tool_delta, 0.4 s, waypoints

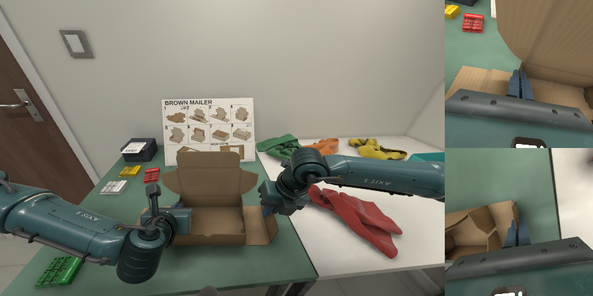R 134 395 275, -21 97 14, 98 21 2, 3. L -131 388 293, 0 54 84, 100 0 0, 2. Base. Camera 429, 0 52 85, 100 0 0

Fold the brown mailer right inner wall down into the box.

R500493494492500498497 L493500505501498501498
